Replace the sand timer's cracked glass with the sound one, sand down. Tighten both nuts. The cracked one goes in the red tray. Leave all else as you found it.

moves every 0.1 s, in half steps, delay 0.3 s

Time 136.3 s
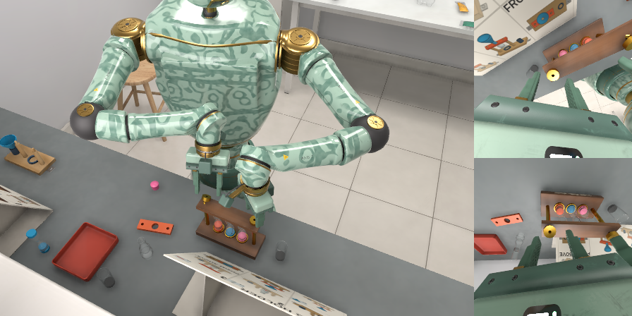C549 R475709403490591461597500476050e410649416 L507708382500600500479500598050e576657405

R499498510483530508500 L499498502500568500500
R500498506488520505500 L499500502500544500500
L499500502500522500500
R499498502498504501500 L499500502
hold
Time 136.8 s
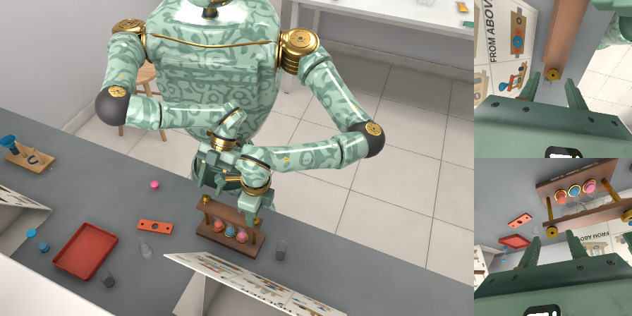C549 R475709405469581451584499446050e428638415 L507708382500600500546500589050e575661406

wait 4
L499500502
hold
hold
hold
R497508497502498501490 L499508502500500500490
R494518492 L499518502
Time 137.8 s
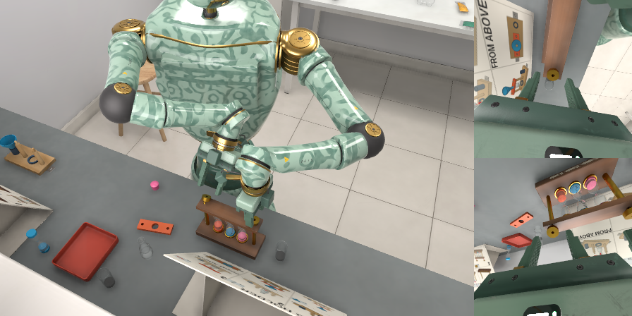C549 R475709405468581451583499444050e430637416 L507708382500600500548500587050e575662406

R491522487502498499500 L498524499
R491522487502496499500e478532498 L498526499
R492520490e480530499 L499522502
R494514492501496498500 L499516502
R497508495 L500510500
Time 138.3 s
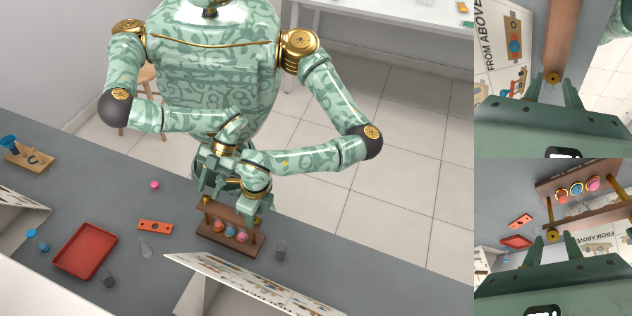C549 R474714403469582452584500446040e426642415 L507713382500600500548500587040e575665407

R498504499 L500504500e497510503
hold
hold
hold
R500500500500500500460 L499500502500500500460
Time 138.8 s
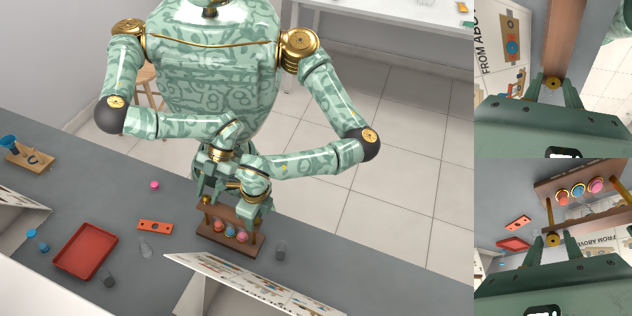C549 R473716402470582451585500448040e424645415 L507716382500600500548500587040e574667408

hold
hold
hold
hold
hold
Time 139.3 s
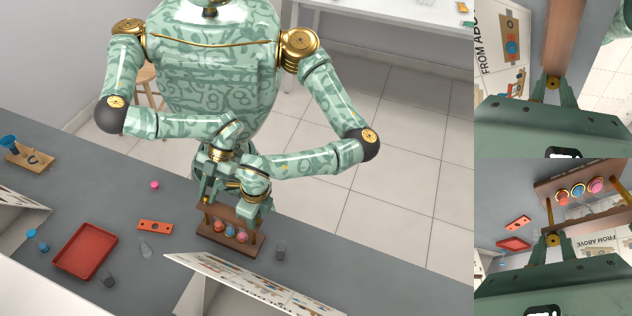C549 R473716402470582451585500448026e424645415 L507716382500600500548500588025e574668408

R499490502 L500498500500456500500
R499482502 L500498500500414500500
R499478502505504497500 L502498501498394499500
R501482504510506494500 L502498501498392499500
R504488509515508490500 L500498500498392499500e503484497
R503492511520510487500 L501498498498392501500
R503494513523512484500 L501498498498392501500
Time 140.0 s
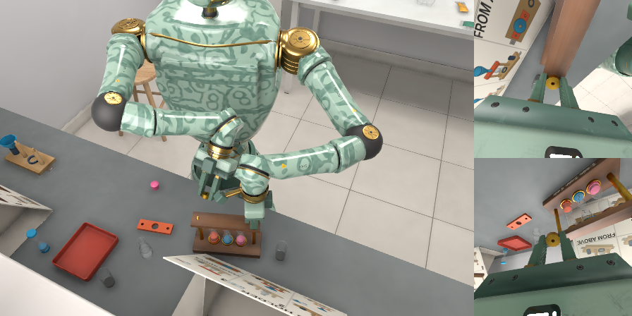C549 R473712402471584455584500446026e422643415 L507716383500600500482500598026e575663407

R505496514526514480500 L502498499500390500500
R506496514527514478500 L502500499498390499500
R505494512526514480500 L502500499498398499500
R507494512524514480500 L502500499498422499500
R507492512522512479500 L504496499501454498500
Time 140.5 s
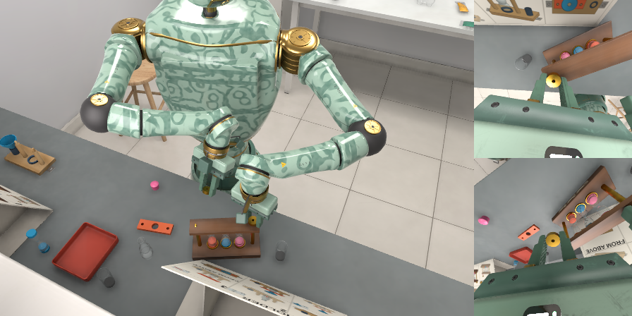C549 R474711405481595477577500437026e414645415 L506715383500600500409499541026e575658406

R507492512520510481500 L502482501500480500500
R505494512514510485500 L502468501
R504496507511508491500 L499460502
R502498507508504492500 L499460502
L499476502
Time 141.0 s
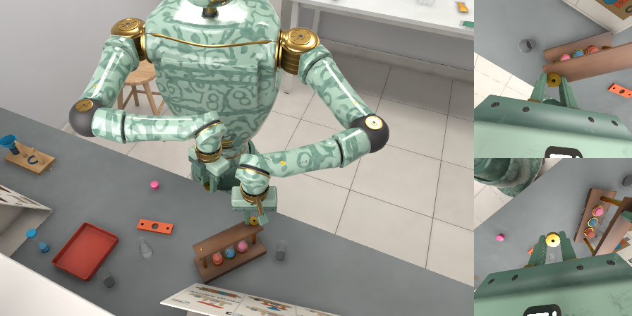C549 R476709408497600497570500429026e407649417 L507713382501600500400501502025e575654405

R500498500
L500502500
hold
hold
hold
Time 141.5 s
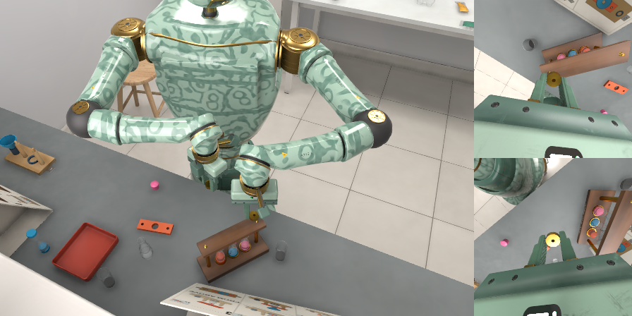C549 R476709409500600500569500427026e405650417 L507708382500600500400500502025e576651404

R505500514500506500500 L513500512500510500500
R511502528500514500500e509502498 L531502525500524500500
R519508545498522499500 L554502539500540500500
R525520554500528500500 L567506549502554501500
R522546549500530500500 L574522555502568499500e572526557
R513570535500528500500 L573540553501574498500
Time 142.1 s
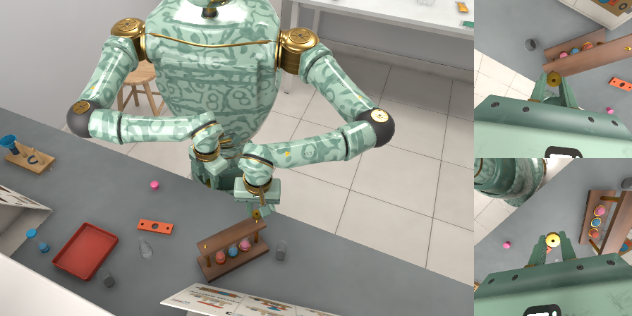C549 R478709412500600500563500423026e407650417 L511709386500600499401500514025e582652408

R507584519500522500500 L554568539501572498500
R503586505500518500500 L531588523502566499500
R500588500500516500500 L513600512502558499500
R498586499498514499500e501568521 L505600505500552500500
R499576502498512499500 L501594502498546499500
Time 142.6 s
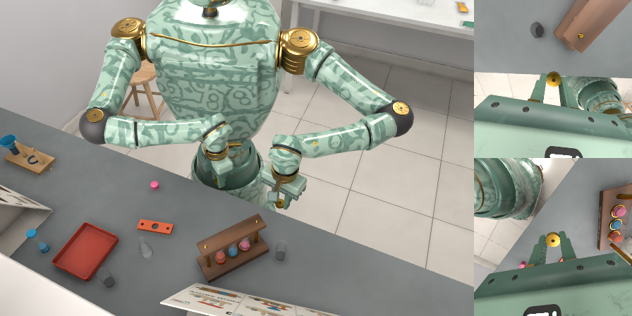C549 R482725422500600500543500410026e412661418 L528720397500600500427500569025e596661422

R499564502499510498500 L499584502498540501500
R500544500499506498500 L500562500499528502500
R498530499500504500500 L498540499500518500500
R500520500 L498526499
R500516500 L500520500
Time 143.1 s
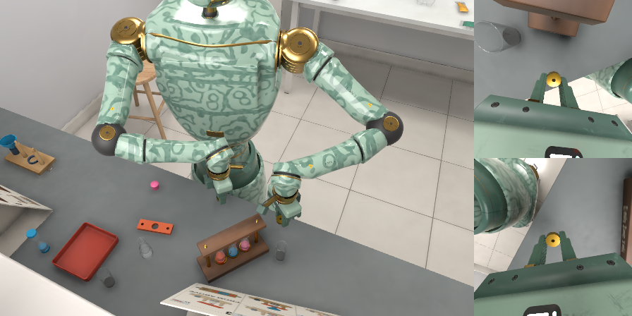C549 R482747422500600500532500405026e412675423 L529746398500600500464500593025e594673425

L500510500
hold
hold
R499500502500500500518 L499502502500500500519
hold
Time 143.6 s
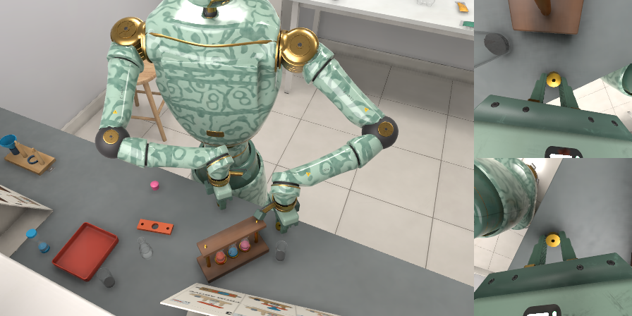C549 R482750421500600500531500405026e413677424 L529750398500600500468500595025e593675425

hold
hold
R500490500 L500492500
R500472500 L500480500
R495450503 L500462500
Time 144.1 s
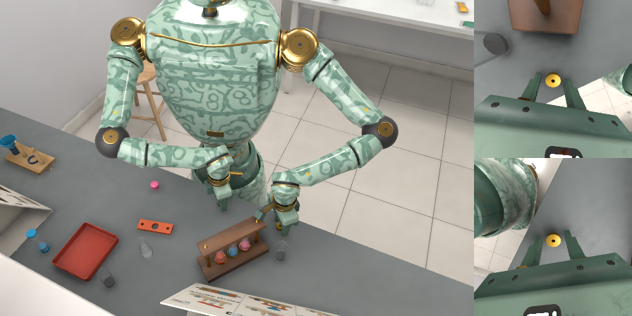C549 R482750422500600500531500405044e413677424 L529750398500600500468500595044e593675425

R483428510 L500444500
R469416516 L500430500500500500526
R453412520 L498420499
R443416511501508496500 L498414499
R436422491503518490500 L498412499
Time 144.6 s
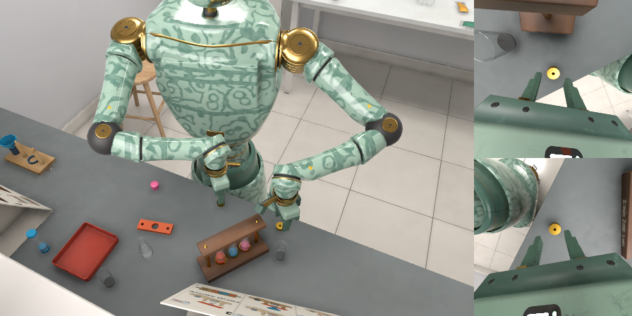C549 R478736423500600500531500405044e408667420 L529739398500600500468500595050e595670424

R433438465506530485536 L493414496500498500500
R438460438505540481500 L482418489500496500500
R441476420504546476500 L466430478500494500500
R444484410501550475500e422518551 L447448465500490500500
R444488408499550475500 L435472455502488499500
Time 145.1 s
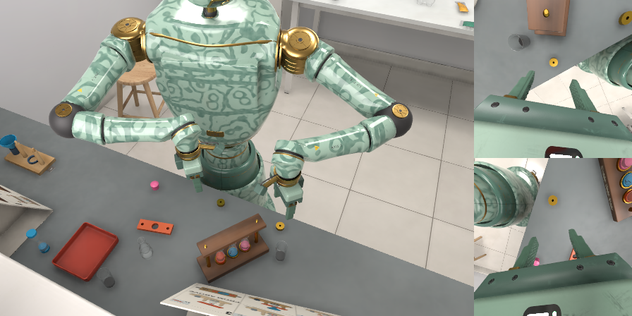C549 R463718418511599501512499401080e386655425 L527717397500600499467501594070e596659421

R445488406495550474500 L430488452501488498500
R446488409492548475500 L432498452500488500500
R449488414490546476500 L439502458499488502500
R458490426490538483500 L453502468498490501500
R469492448493528488500 L468502479498494501500
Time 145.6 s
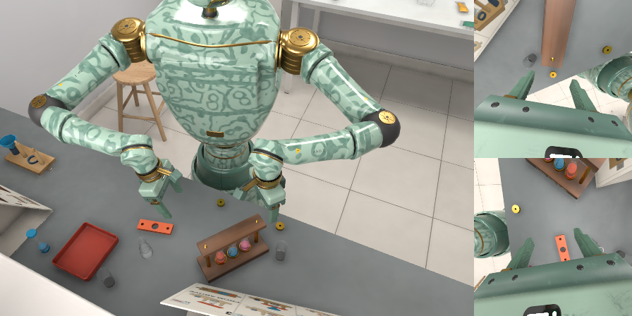C549 R448715394532594490467501406080e370659437 L511710386501600501457500590070e580656408

R483494471496516493500 L482500489
L493500496500498500500
hold
hold
hold
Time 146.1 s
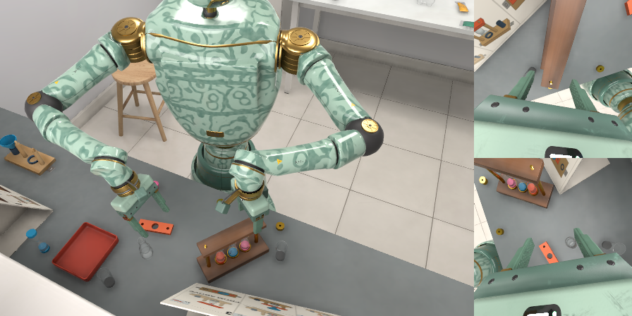C549 R440713381537590478448501415080e366661441 L503710381500600500452500588070e572657404

hold
hold
hold
R501498502
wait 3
L500512500
L501526498500500500488
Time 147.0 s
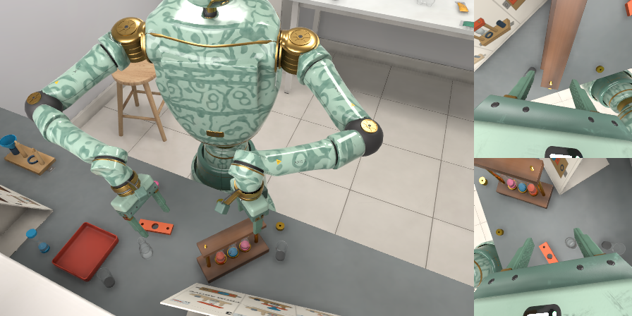C549 R441713382537590477448500415080e366661441 L503710381500600500452500588070e572657404

L501538498
L500540500
L499534502
L499526502
L500514500
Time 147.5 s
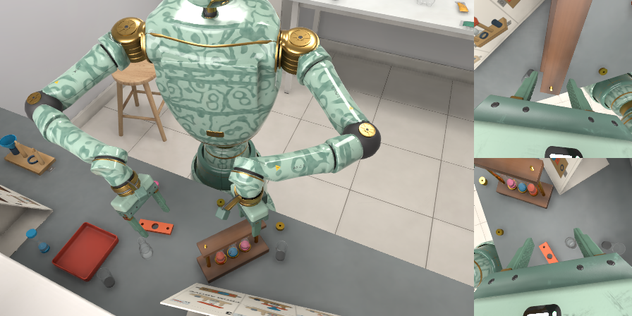C549 R441713382537590477448500415080e366661441 L503717380500600501452500588058e571661404

hold
L502500501
L502500501500500500460
L500500500500500500460
L500500500498500499460
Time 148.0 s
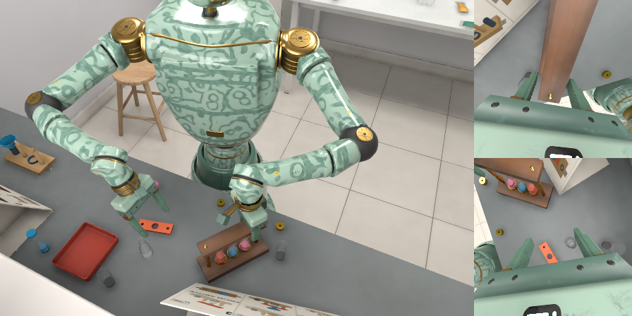C549 R441713382537590477448500415080e366661441 L503721380500600500452500588053e571663405

L500498500498500499490
L500498500500500500490
L500498500499500502490
hold
hold
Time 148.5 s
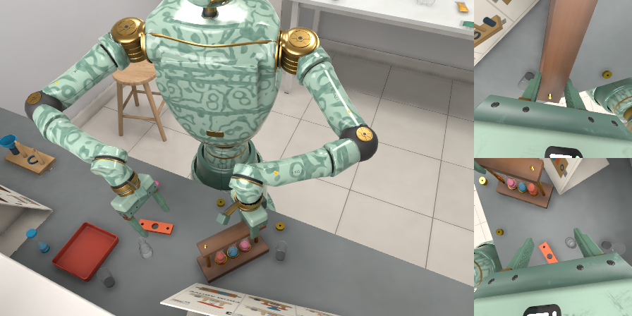C549 R441713382537590477448500415080e366661441 L503721380500600500452500588043e571663405

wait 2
L499500502500512500500
L497498503500524500500
L496498507500530500500
L496498507500534500500
L496498507500534500500
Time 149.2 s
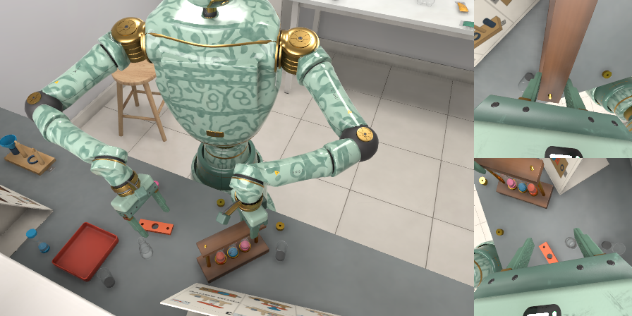C549 R441713382537590477448500415080e366661441 L503721380500600500459500591043e571664405

L496498507500532500500
L495498509500534500500
R502500499498500499500 L498500508500534500500
R512504485497500497500 L498500508500532500500
R523508469496500493500 L498500508500532500500
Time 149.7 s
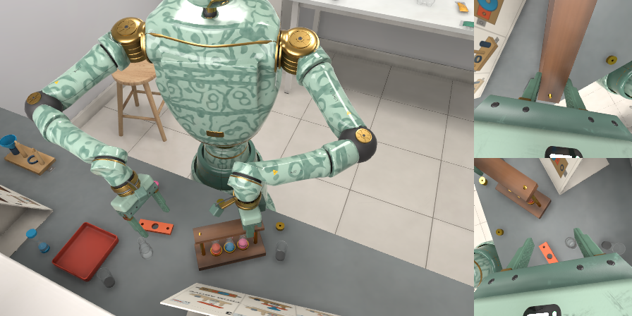C549 R441713382537590477448500415080e366661441 L502721382500600500484500599043e571665405

R532512453494500490500 L498498506500532500500
R538514444491500487500 L500498506500532500500
R543516441491502487500 L500498506500532500500e499512504
R543514439491502487500 L500498506500532500500
R544516437490500485500 L500500508500532500500
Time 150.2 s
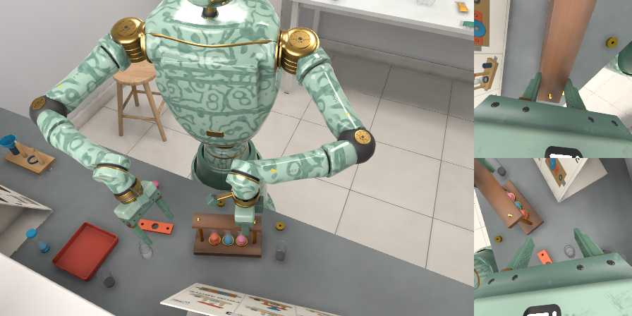C549 R447716372543586474448500415080e373665437 L501721384500600500516500599043e571666406

R542516439490500485500 L500500506500530500500
R542516439491500487500 L501500504500524500500
R541514441491502487500 L501498502500516500500
R534512451491502489500
R526508464492502492500
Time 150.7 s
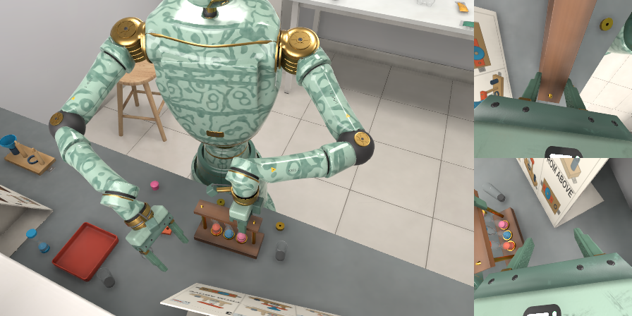C549 R458721355554578468448501415080e386672430 L501721385500600500541500591043e571668406

R513504481
hold
R500498500
hold
R502500499
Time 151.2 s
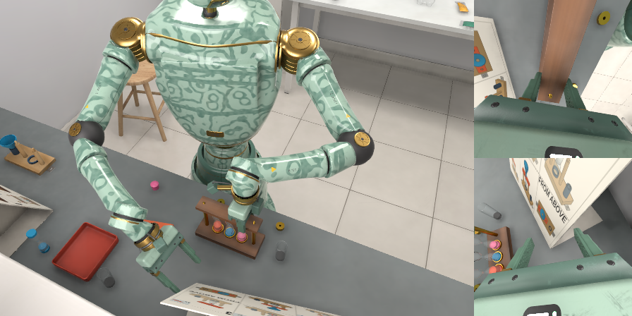C549 R464723347558573464447500415080e394675428 L501721385500600500544500590043e571668406

R509512490
R517524484
R528534481
R532538482500500500493
R527530499
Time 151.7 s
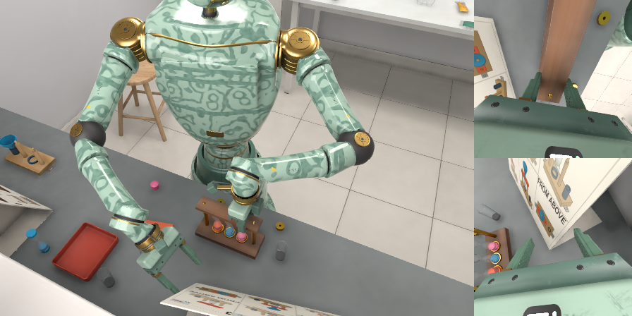C549 R465725345558573464447500415080e398676427 L501721385500600500544500590043e571668406

R518518519500500500492
R508506531 L499498502
R505502536500500500491e466502511
R505500536
R504498538500500500492
